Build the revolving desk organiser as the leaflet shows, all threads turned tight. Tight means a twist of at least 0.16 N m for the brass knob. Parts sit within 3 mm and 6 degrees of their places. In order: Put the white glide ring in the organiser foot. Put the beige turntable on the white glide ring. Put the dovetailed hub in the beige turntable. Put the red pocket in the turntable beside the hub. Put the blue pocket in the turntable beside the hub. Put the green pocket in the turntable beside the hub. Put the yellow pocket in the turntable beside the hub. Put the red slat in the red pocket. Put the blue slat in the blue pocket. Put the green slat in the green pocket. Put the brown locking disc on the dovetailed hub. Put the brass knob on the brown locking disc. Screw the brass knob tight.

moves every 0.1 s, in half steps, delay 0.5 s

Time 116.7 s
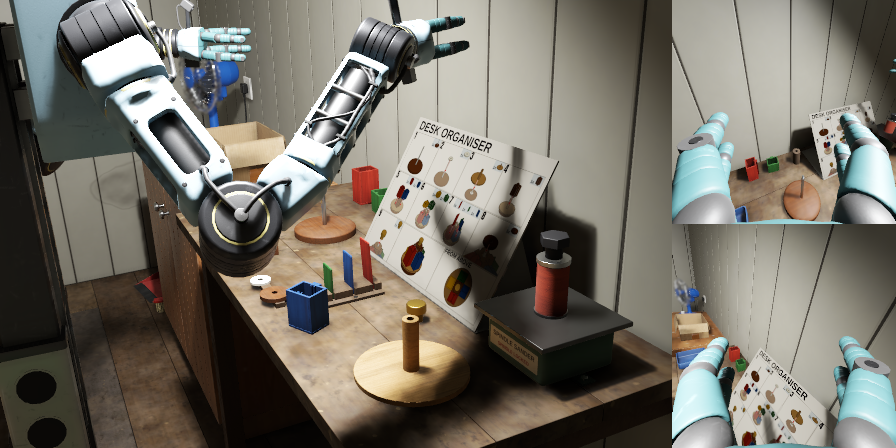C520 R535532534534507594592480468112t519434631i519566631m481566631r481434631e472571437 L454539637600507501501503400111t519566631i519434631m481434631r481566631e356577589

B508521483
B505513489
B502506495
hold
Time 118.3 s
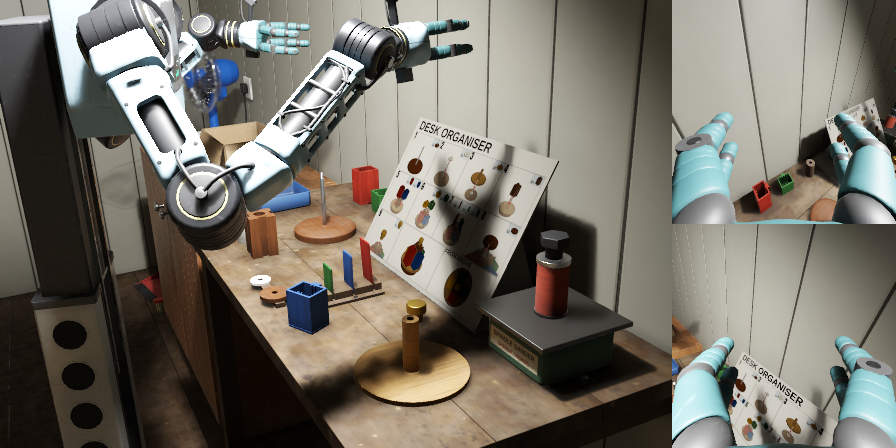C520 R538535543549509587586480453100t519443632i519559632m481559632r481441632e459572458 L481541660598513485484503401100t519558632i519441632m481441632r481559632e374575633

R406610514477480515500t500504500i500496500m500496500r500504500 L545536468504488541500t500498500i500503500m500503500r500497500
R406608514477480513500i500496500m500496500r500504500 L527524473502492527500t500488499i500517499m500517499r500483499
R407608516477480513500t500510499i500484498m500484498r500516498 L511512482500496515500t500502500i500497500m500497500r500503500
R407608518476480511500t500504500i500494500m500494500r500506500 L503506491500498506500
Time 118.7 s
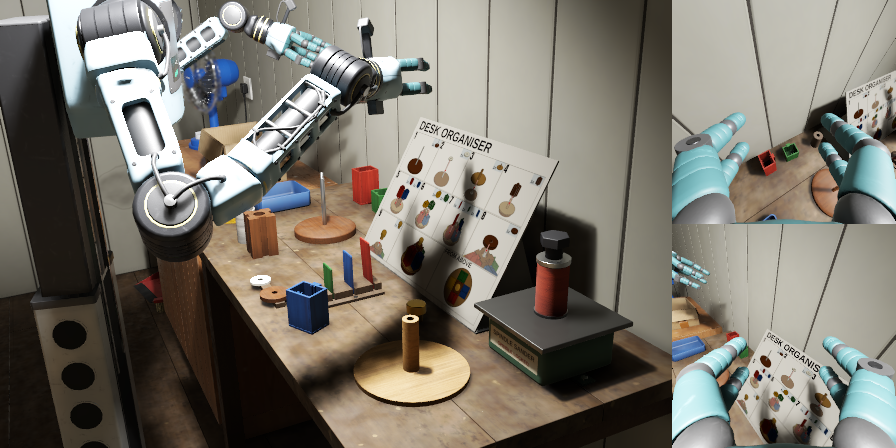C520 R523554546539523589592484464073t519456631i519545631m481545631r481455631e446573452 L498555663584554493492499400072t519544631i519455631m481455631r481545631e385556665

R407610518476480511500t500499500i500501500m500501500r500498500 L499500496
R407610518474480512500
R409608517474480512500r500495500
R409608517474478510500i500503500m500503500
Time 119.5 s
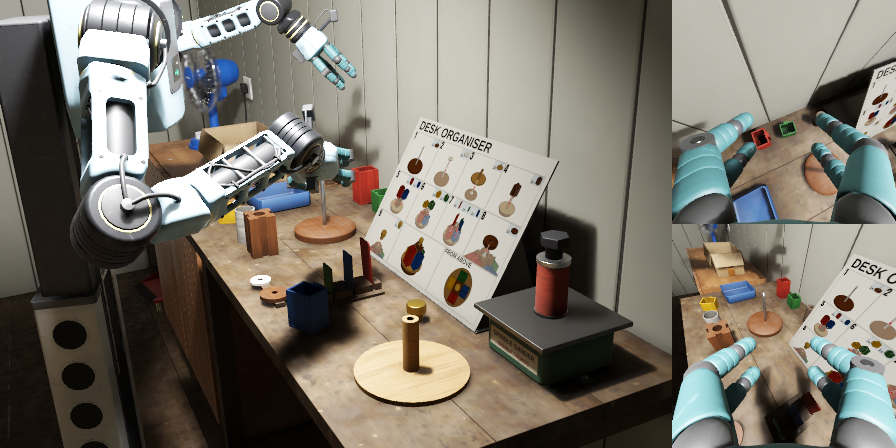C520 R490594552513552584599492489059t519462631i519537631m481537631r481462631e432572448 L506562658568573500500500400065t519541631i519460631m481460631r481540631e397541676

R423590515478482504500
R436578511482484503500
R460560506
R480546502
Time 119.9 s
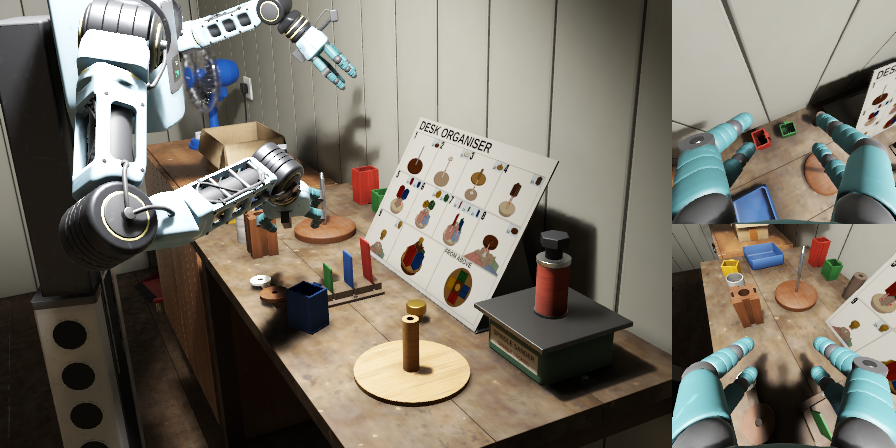C520 R476612555502563578600495501061t519461631i519539631m481539631r481461631e430574450 L506562658568573500500500400065t519541631i519459631m481459631r481541631e397541676

R493526498
R498512499498500501500
hold
hold
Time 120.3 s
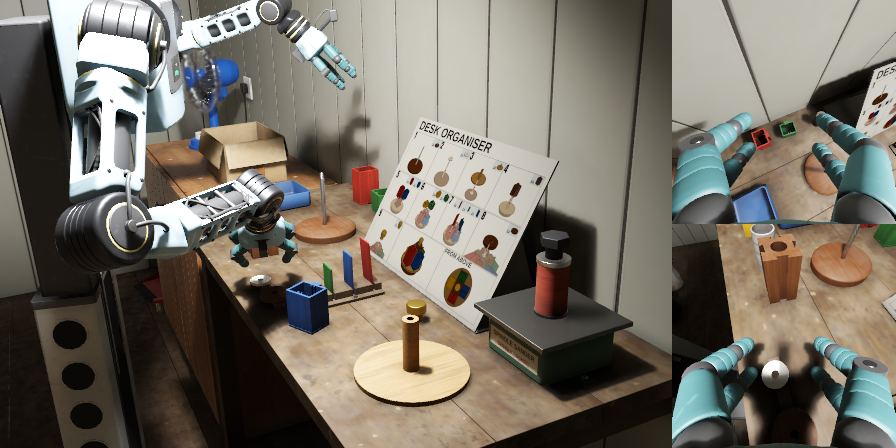C520 R462629557492573568599499513061t519461631i519539631m481539631r481461631e427578455 L506562658568573500500500400065t519541631i519459631m481459631r481541631e397541676

hold
hold
hold
R499498496 L497498497
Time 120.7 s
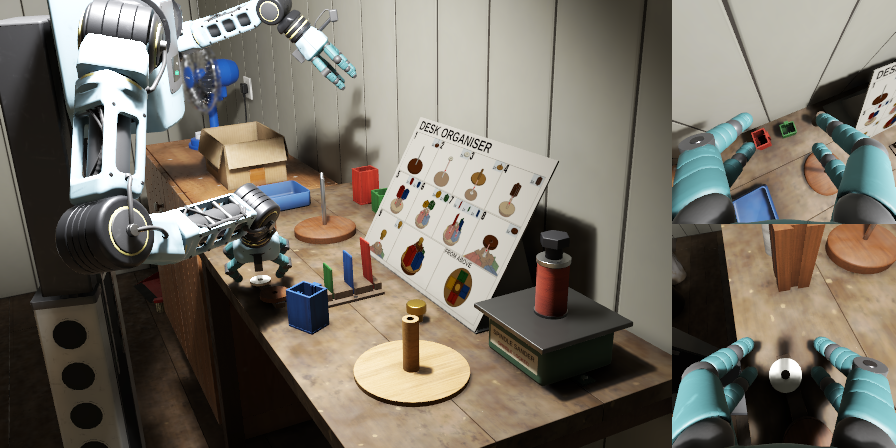C520 R460635557490574566599500515061t519461631i519539631m481539631r481461631e427579457 L506562658568573500500500400065t519541631i519459631m481459631r481541631e397541676

L496498495
hold
L497498497
R497500497
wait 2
R499502498
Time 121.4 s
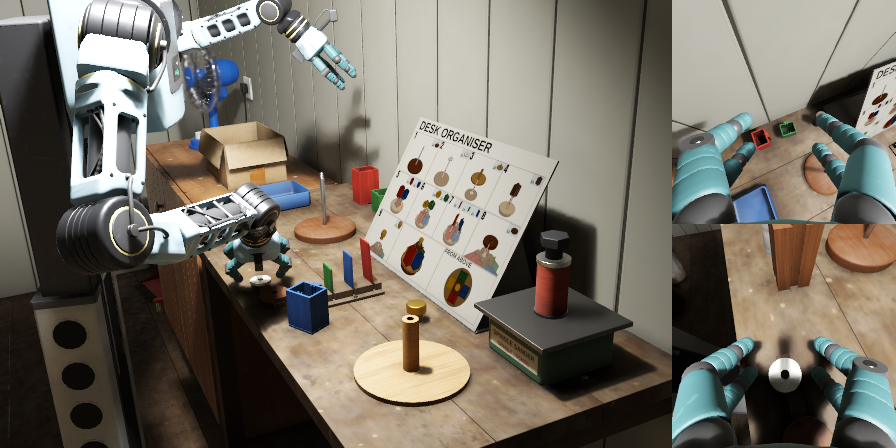C520 R460635557490575566599500515061t519461631i519539631m481539631r481461631e427579457 L506562657568573500500499400065t519541631i519459631m481459631r481541631e397541676

R500506500
R500510500
R499510498
R499510498
R499508498
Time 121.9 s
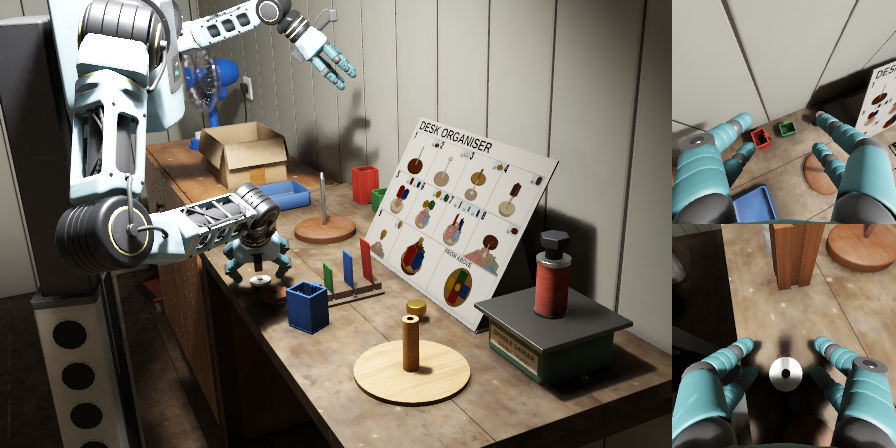C520 R460635557490575566599500515061t519461631i519539631m481539631r481461631e427579456 L506562657568573500500500400065t519541631i519459631m481459631r481541631e397541676

R499508498
R499508498
R499510498
R498500499
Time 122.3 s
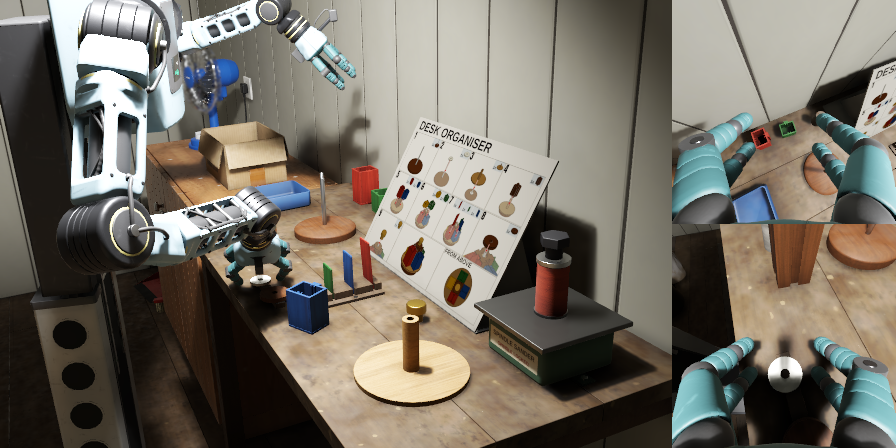C520 R460637557490574566599500515061t519461631i519539631m481539631r481461631e427579457 L506562657568573500500499400065t519541631i519459631m481459631r481541631e397541676

hold
hold
hold
hold
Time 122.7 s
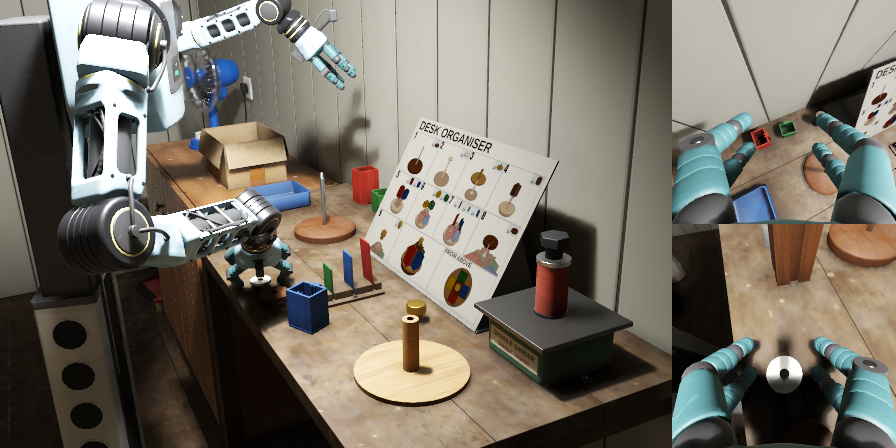C520 R460638557490574566599500515061t519461631i519539631m481538631r481461631e427579457 L506562657568573500500500400065t519541631i519459631m481459631r481541631e397541676

hold
hold
R499498498502500499500e531490484
Re564478470
Re586468466
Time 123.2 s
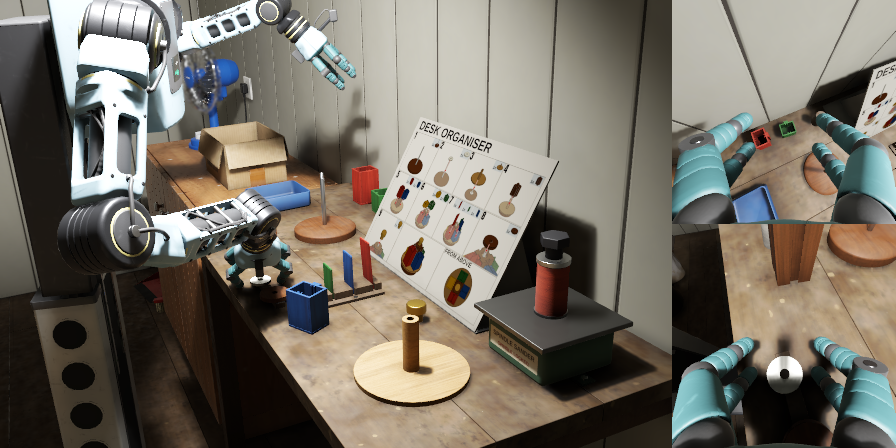C520 R460638557490575566599500515061t519461631i519539631m481539631r481461631e427579457 L506562657568573500500500400065t519541631i519459631m481459631r481541631e397541676

Re592464472
R499500496e590462479
Re586462487
Re581462492
Re577462500
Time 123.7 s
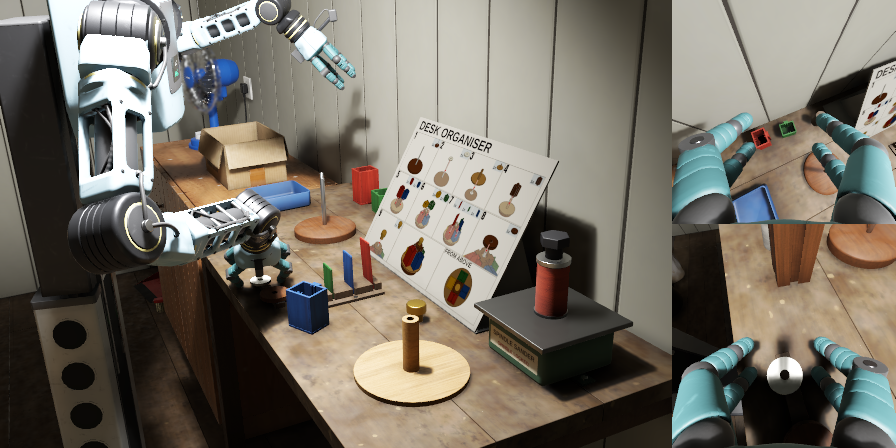C520 R460637558490574566599500515061t519461631i519539631m481539631r481461631e431578455 L506562657568573500500500400065t519541631i519459631m481459631r481541631e397542676

Rt500512500i500488500m500488500r500512500e563468502
R499494496
R499492498t500512500i500488500m500488500r500512500
Rt500503499i500496499m500496499r500505499
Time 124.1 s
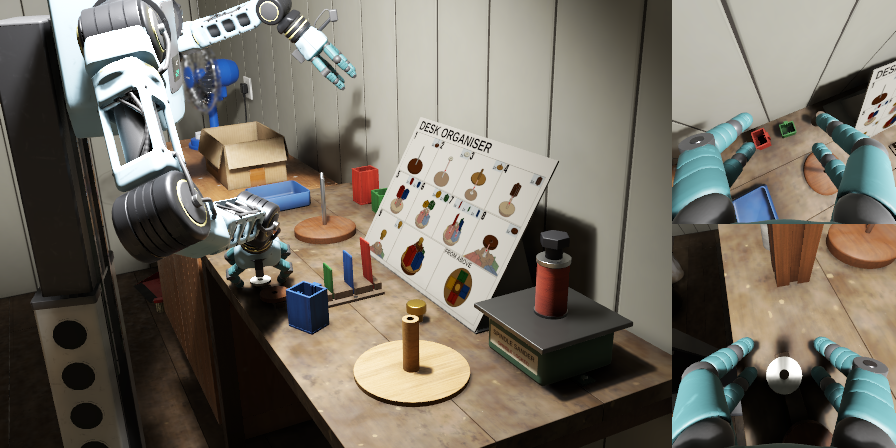C520 R460638557491574566599499514061t519461631i519539631m481539631r481461631e447572451 L506562657568573500500500400065t519541631i519459631m481459631r481541631e397541676

Rt500506499i500490498m500490498r500510498
Rt500502499i500497499m500497499r500503499
Rt500505500i500493499m500493499r500507499
Rt500499501i500502501m500499501r500501501
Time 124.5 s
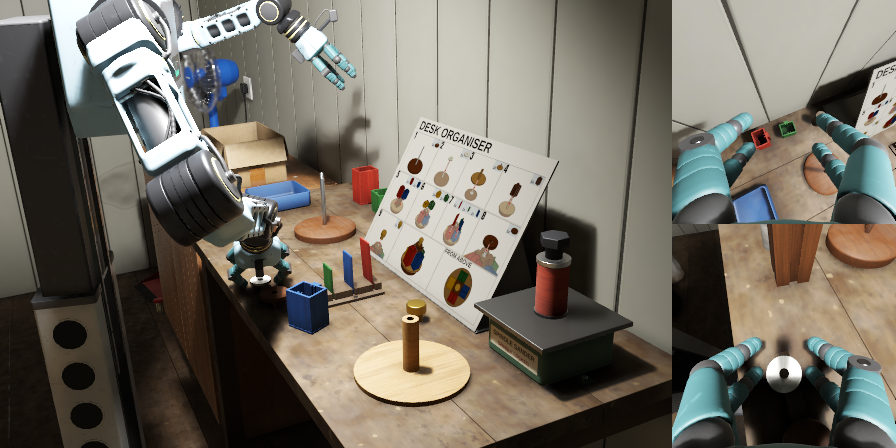C520 R460637557491574566599500514043t519471631i519530631m481530631r481470631e458566451 L506562657568573500500500400065t519541631i519459631m481459631r481541631e397541676

R500488500
R502470506500502500500r500501500
R509450524500508500500t500499500m500498500
R522434552500518500500m500497499r500502499
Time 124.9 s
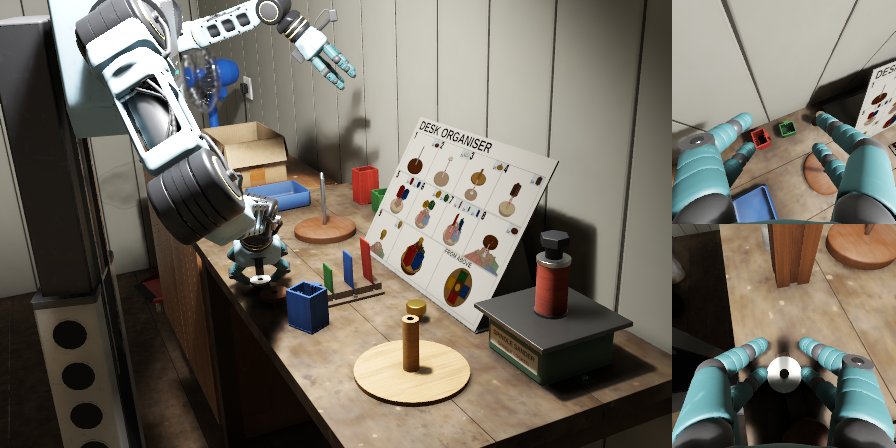C520 R460637557490574566599500515031t519476630i519523630m481526631r481474631e458566451 L506562657568573500500500400065t519541631i519459631m481459631r481541631e397542676

R534422578500526500500
R542416592502532499500m500497499r500503500
R546414599502536499500
R548416603502538499500e520550601
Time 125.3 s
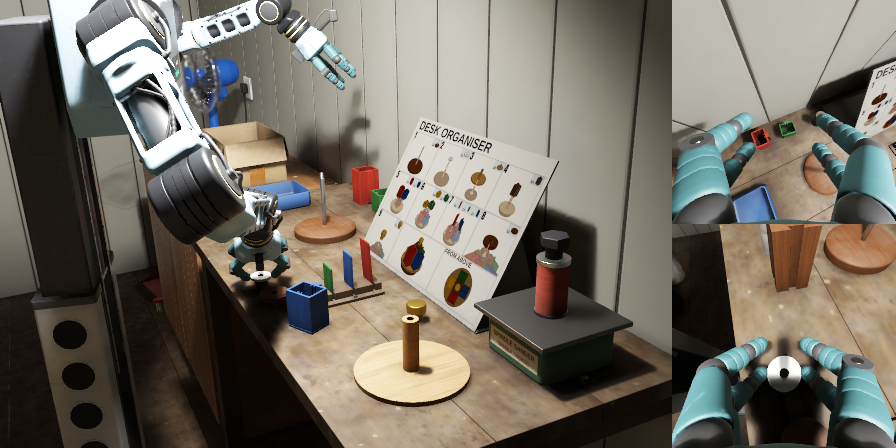C520 R460634558491574566599500514033t519475631i519525631m481527632r481474632e458565451 L506562657568573500500500400065t519541631i519459631m481459631r481541631e397542676

R548420605500538500500m500497499r500504499
R549426608499538498500
R551436612499540498500m500496499
R552446616501540498500
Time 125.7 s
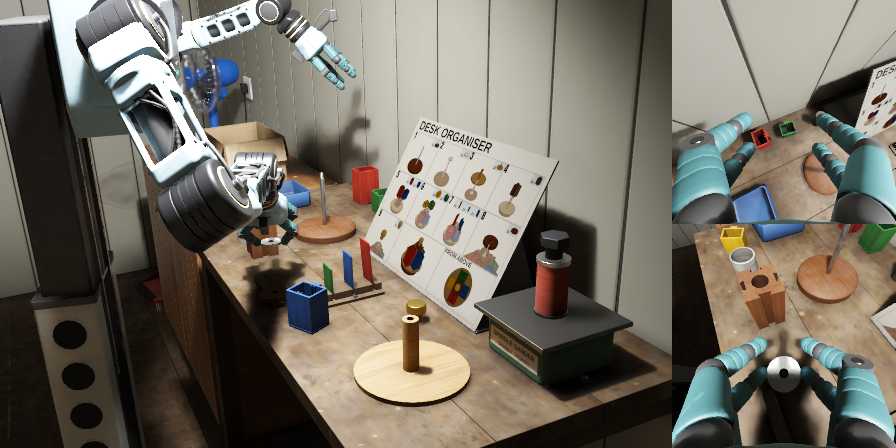C520 R468619574503574567600500496033t519475631i519525631m481526631r481474632e460573461 L506562657568573500500500400065t519541631i519459631m481459631r481541631e397541676

R552456616502540499500r500504499e508504646
R552466616502540499500e504490645
R547476609502538499500e501480634
R541486594501534498500m500495500e499472615
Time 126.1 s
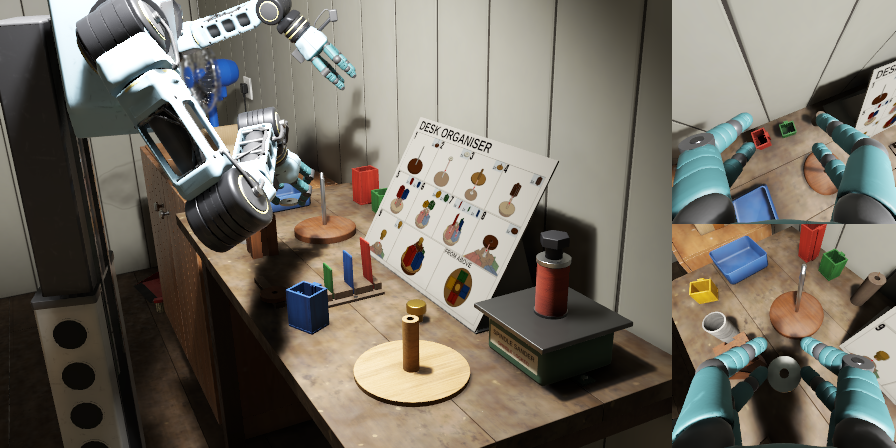C520 R476607591516574565597500476034t519475631i519525631m481526631r481474631e463579477 L506562657568573500500500400065t519541631i519459631m481459631r481541631e397541676

R529498569501524498500e509468579
R515514537501514498500e512476540
R506520513m500495499r500505499
hold
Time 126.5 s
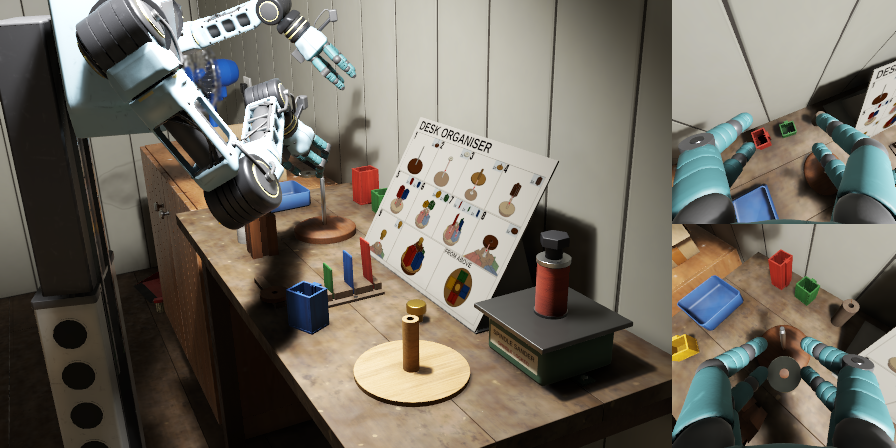C520 R487599614533574558587501450034t519475631i519525631m481526631r481474631e464580509 L506562658568573500500500400065t519541631i519459631m481459631r481541631e397542676

R499506498
R498502499
hold
Rm500494498
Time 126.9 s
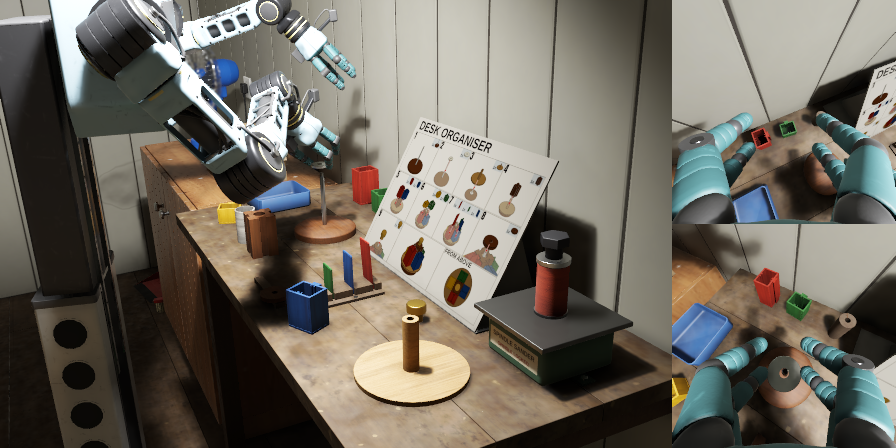C520 R491600623540574554581500441034t519475631i519525631m481526632r481474631e465576518 L506562658568573500500499400065t519541631i519459631m481459631r481541631e397541676

Rr500506498
hold
hold
R499508498
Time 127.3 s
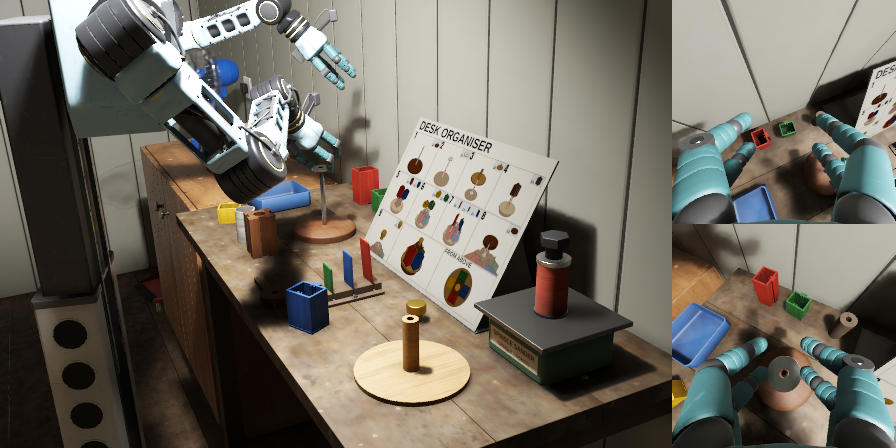C520 R491601624540574554581500441034t519475631i519525631m481526632r481474631e465576518 L506562657568573500500500400065t519541631i519459631m481459631r481541631e397542676

R501516498
R501524498
R499530496
R499544496r500507499
R499560496
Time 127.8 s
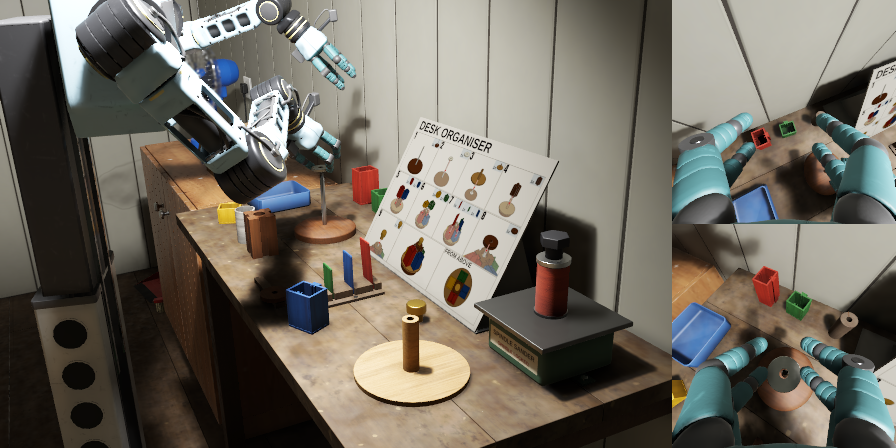C520 R491601624540574554581500441034t519475631i519525631m481525631r481474631e465576518 L506562657568573500500499400065t519541631i519459631m481459631r481541631e397541676

R499574496e489508499
R497580497e488506502
R497582497500500500500e487506504
R497578497e493502506
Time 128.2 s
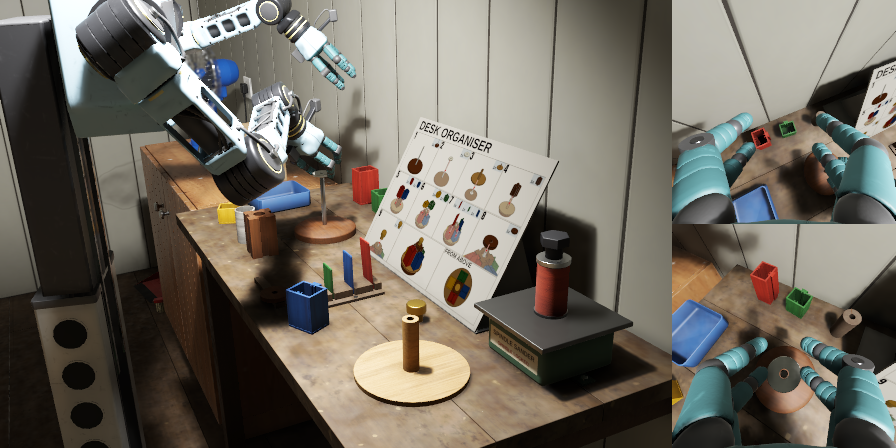C520 R492606624540574554581500441034t519475631i519525631m481525631r481474631e464577518 L506562658568573500500499400065t519541631i519459631m481459631r481541631e397541676

R497568497r500507499e504496507
R499550496m500493499e505494509
R499530496e502496506
hold
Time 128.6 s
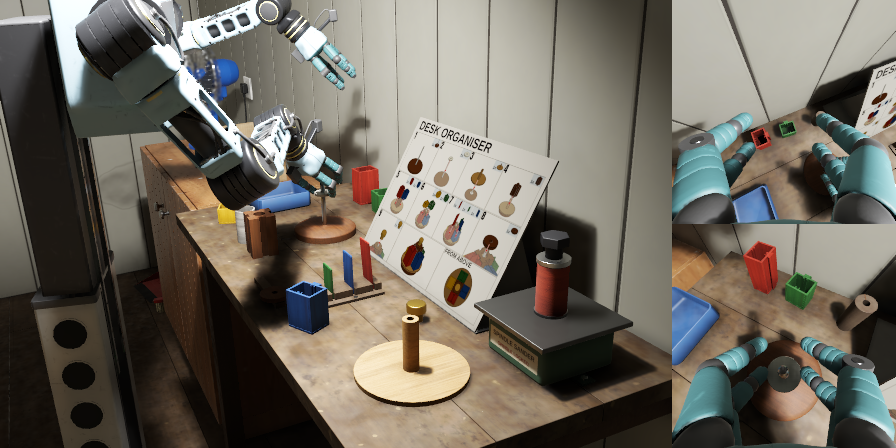C520 R492619624540574554581500441034t519475631i519525631m481526631r481474631e461578517 L506562657568573500500500400065t519541631i519459631m481459631r481541631e397541676

R498502499
hold
Rr500508499
Rr500508498
